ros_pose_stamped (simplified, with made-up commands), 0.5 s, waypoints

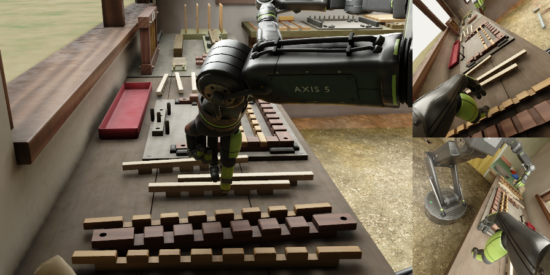R 441 -384 84, 0 -1 -100, -35 94 0, 43, tips 15 18 124, 24 75 125, 7 76 125, -10 40 66, -21 39 59. L 389 401 63, 0 -1 -100, -45 89 -1, 22, tips 15 -28 124, 23 -66 125, 6 -66 125, -10 -40 66, -22 -39 60. Base. Camera 220 1016 378, 28 -89 -36, -95 -30 -1
right_pose: {position: {x: 0.4406, y: -0.3842, z: 0.0836}, orientation: {x: 0.176, y: -0.984, z: 0.002, w: 0.001}}
right_gripper: {position: 0.0426}
right_thumb: {thumb_x: 0.0148, thumb_y: 0.0180, thumb_z: 0.1243}
right_index: {index_x: 0.0238, index_y: 0.0754, index_z: 0.1252}
right_middle: {middle_x: 0.0065, middle_y: 0.0757, middle_z: 0.1251}
right_ring: {ring_x: -0.0098, ring_y: 0.0401, ring_z: 0.0659}
right_little: {little_x: -0.0210, little_y: 0.0388, little_z: 0.0593}
left_pose: {position: {x: 0.3894, y: 0.4015, z: 0.0626}, orientation: {x: 0.233, y: -0.973, z: 0.003, w: 0.001}}
left_gripper: {position: 0.0225}
left_thumb: {thumb_x: 0.0152, thumb_y: -0.0283, thumb_z: 0.1242}
left_index: {index_x: 0.0233, index_y: -0.0657, index_z: 0.1251}
left_middle: {middle_x: 0.0063, middle_y: -0.0658, middle_z: 0.1250}
left_ring: {ring_x: -0.0096, ring_y: -0.0398, ring_z: 0.0656}
left_little: {little_x: -0.0216, little_y: -0.0388, little_z: 0.0596}
base: {forward: 0.0000, left: 0.0000, turn_left: 0.000}

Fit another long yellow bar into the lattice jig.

right_pose: {position: {x: 0.4405, y: -0.3844, z: 0.0836}, orientation: {x: 0.176, y: -0.984, z: 0.002, w: 0.001}}
right_gripper: {position: 0.0429}
right_thumb: {thumb_x: 0.0148, thumb_y: 0.0176, thumb_z: 0.1244}
right_middle: {middle_x: 0.0065, middle_y: 0.0755, middle_z: 0.1251}
right_ring: {ring_x: -0.0098, ring_y: 0.0402, ring_z: 0.0658}
right_little: {little_x: -0.0207, little_y: 0.0388, little_z: 0.0593}
left_pose: {position: {x: 0.3862, y: 0.4152, z: 0.0373}, orientation: {x: 0.212, y: -0.977, z: 0.003, w: 0.001}}
left_gripper: {position: 0.0229}
left_thumb: {thumb_x: 0.0149, thumb_y: -0.0282, thumb_z: 0.1239}
left_index: {index_x: 0.0233, index_y: -0.0657, index_z: 0.1250}
left_middle: {middle_x: 0.0062, middle_y: -0.0659, middle_z: 0.1250}
left_ring: {ring_x: -0.0096, ring_y: -0.0400, ring_z: 0.0649}
left_little: {little_x: -0.0214, little_y: -0.0391, little_z: 0.0595}
base: {forward: 0.0001, left: 0.0000, turn_left: 0.000}
